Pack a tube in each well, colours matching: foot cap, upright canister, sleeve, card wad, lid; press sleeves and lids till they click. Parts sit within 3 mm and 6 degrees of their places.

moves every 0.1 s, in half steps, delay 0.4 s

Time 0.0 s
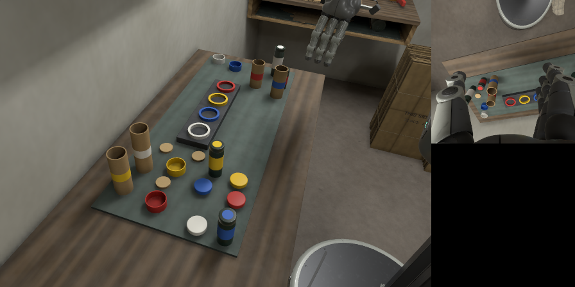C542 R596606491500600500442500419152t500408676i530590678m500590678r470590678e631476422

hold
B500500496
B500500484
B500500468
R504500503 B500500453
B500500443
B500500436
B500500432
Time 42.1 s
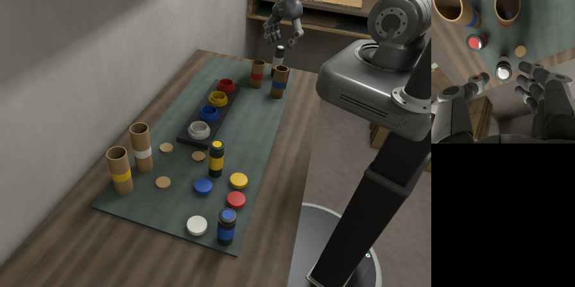C542 R575635566500600500430500571058t500458676i530539678m500540678r470540678e569497496

R500558500t500512500i500489500m500488500r500489500
R502530500t500512500i500489500m500489500r500489500
Rt500503499i500499500m500499499r500499500
R500502498t500504499i500500499m500498499r500500499
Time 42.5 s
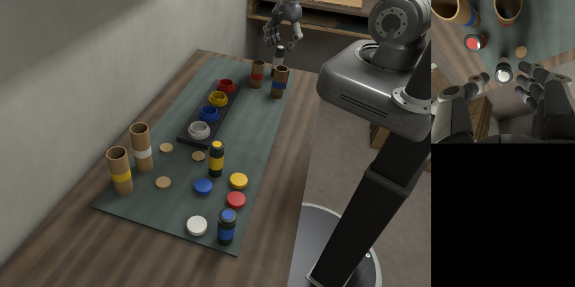C542 R575641565500600500430500571055t500460676i530538678m500538678r470538678e568498497

Rt500505498i500500499m500496499r500500499
Rm500495499
Rt500506498i500498500m500493499r500498500
Ri500498500r500498500
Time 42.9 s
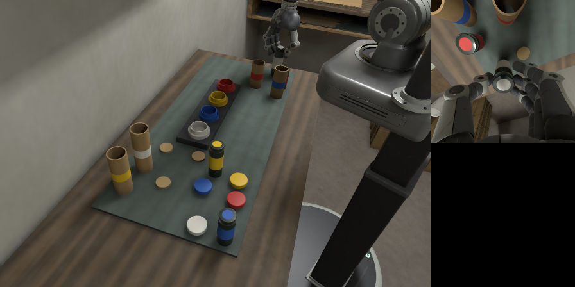C542 R575646565500600500430500571039t500469676i530528678m500531678r470528678e567503501

hold
Rt500505499
R500496500i500499500r500499500
R500474500m500492498
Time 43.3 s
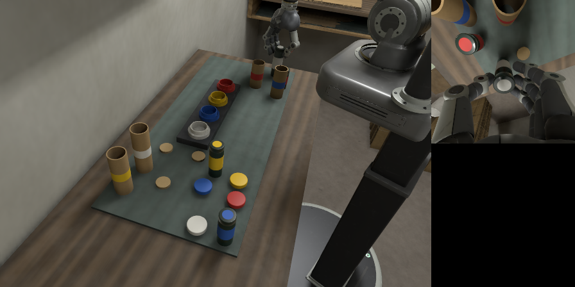C542 R575647565500600500430500571037t500470675i530527677m500531678r470527677e567503501

R498448498
R493428481
R484418459
R479416444
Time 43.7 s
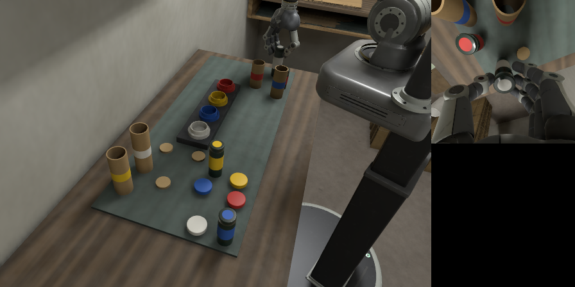C542 R575646565500600500430500571037t500471675i530526677m500531678r470526677e567503501

R474420435e512444415
R468428426e517448412
R460436421e524452413
R455450416500500500500e527458419
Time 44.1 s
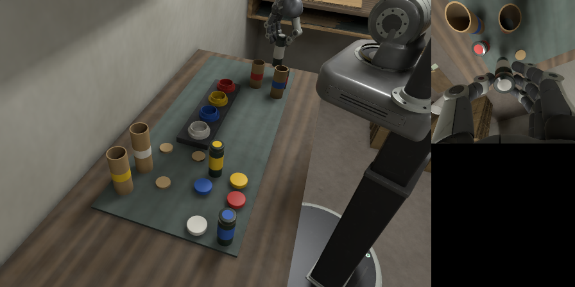C542 R573630560500600501430499571037t500470675i530525677m500531678r470525677e570493491

R448464412e528466428
R442478411e524476439
R438490411e519484448
R435500412e511490457
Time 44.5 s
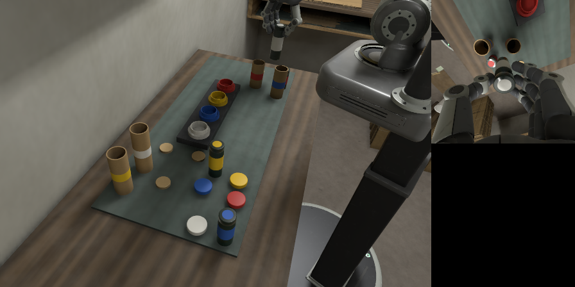C542 R566616545499600501430499571037t500470675i530525677m500531678r470525677e575481471

R433504414e504494462
R433508416e497498467
R430512418500500502500e491500470
R430516418e485504469
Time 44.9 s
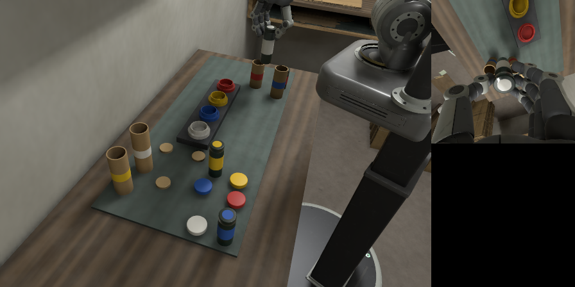C542 R552611523499600501430499571037t500470675i530525677m500531678r470525677e580474457

R433516416
R432516418
R432518418
R432520418
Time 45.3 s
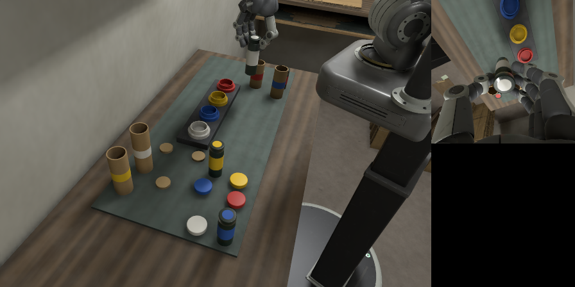C542 R537613504499600502430498571037t500470675i530525677m500531678r470525677e580474449

R432520418500500502500
R432520420
R434520420e462524457
R434524420
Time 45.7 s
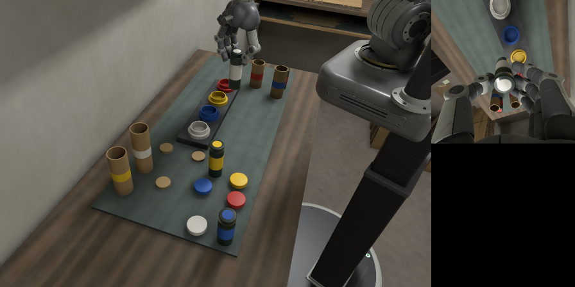C542 R521617486499600502430498571037t500470675i530525677m500531678r470525677e574476441

R435526425
R446524436
R458524448
R478522472
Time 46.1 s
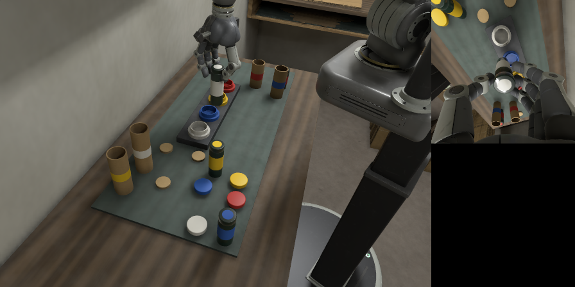C542 R506622468499600502430498572037t500470675i530525677m500531678r470525677e566480433

R493520493
R500510502
R502502502500500502500
hold
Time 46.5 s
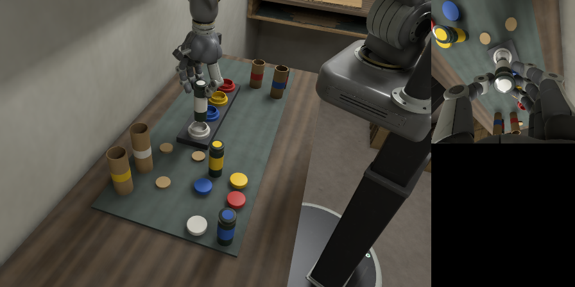C542 R495628454499600502430498571037t500470675i530525677m500531678r470525677e558487425

hold
R504520503500500502500
R504540503
R502540500
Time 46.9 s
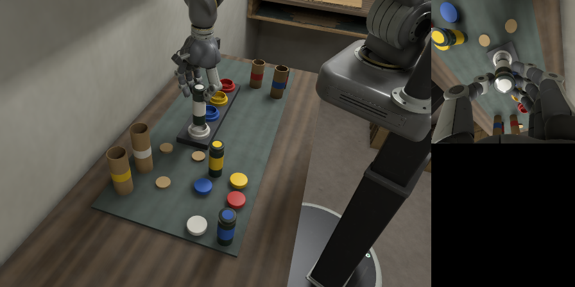C542 R495630454498600502430497571037t500470675i530525677m500531678r470525677e556488425

R500528500
R502516500
R502508500
R500504500
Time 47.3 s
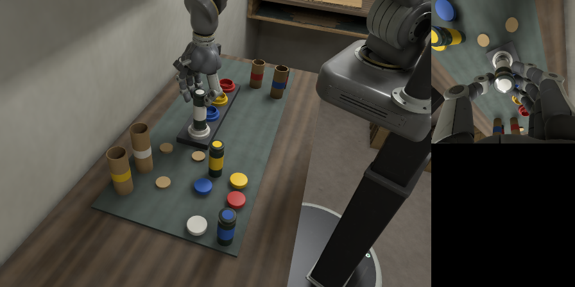C542 R495636454498600502430497571037t500470675i530525677m500531678r470525677e554490425

hold
hold
hold
R502500500t500502500m500495499
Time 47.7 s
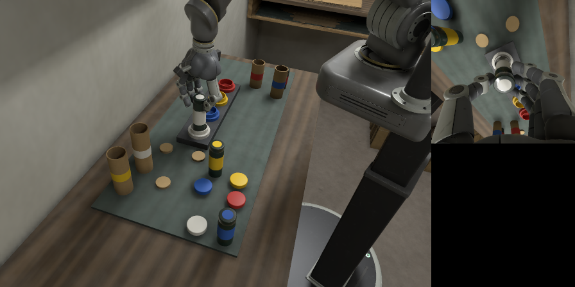C542 R495639454497600502430497571037t500470675i530525677m500531678r470525677e551492426

R502502500t500501500m500499500
R500502500t500499500i500502500m500502500r500502500
Rt500497500i500503500m500503500r500503500
Rt500496500i500505500m500504500r500505500
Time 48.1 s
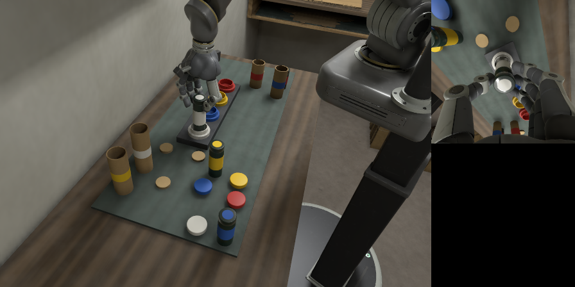C542 R495639454497600502430497571037t500470675i530525677m500531678r470525677e551492426

Rt500492500i500509501m500507500r500509501
Rt500492500i500509501m500505500r500509501
Ri500507501m500503500r500507501
hold
R500496500t500497500i500503500r500503500
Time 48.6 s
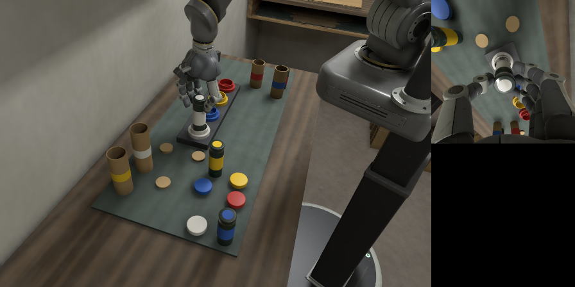C542 R495640454497600502430497571043t500468676i530528677m500534678r470528677e551492426

R502478500i500503500r500503500
R500460498
R494450487500498500500
R490448472
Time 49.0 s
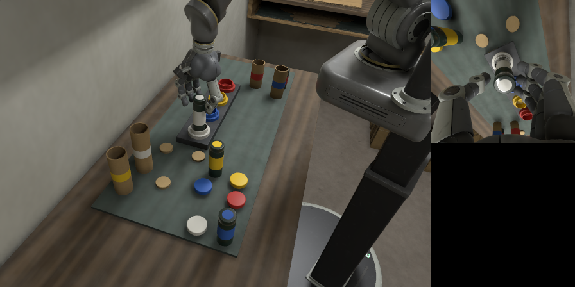C542 R495640454497600502430497571055t500461676i530537678m500539679r470537678e551492426

R496454451e535482471
R505464432e534484465
R512478415498498498500e534488463
R517490408
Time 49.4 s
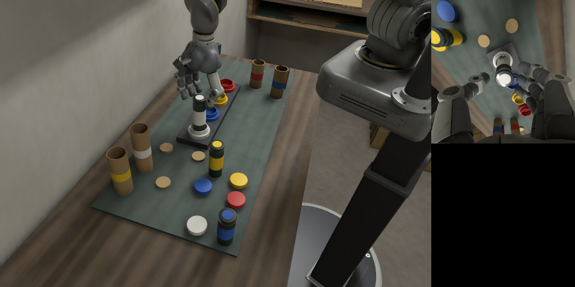C542 R495632453497600502430497571056t500459676i530539678m500539679r470539678e556489425

R520498402
R523504396
R523510394
R525514397
